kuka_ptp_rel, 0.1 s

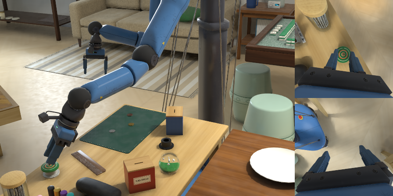R joints 2 -2 113 5 -105 99, 440 -209 58, 11 8 -99, 98 -16 9, 94. L joints 36 38 50 16 -59 150, 663 567 67, 54 9 -84, 18 -98 1, 36. Torso joints 660. Base. Camera 547 1695 768, -18 -89 -42, -98 21 -5

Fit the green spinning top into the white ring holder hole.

L: PTP_REL {A1 0.11, A2 -1.17, A3 4.29, A4 -0.39, A5 -2.97, A6 0.87}
L: GRIP(75.8)
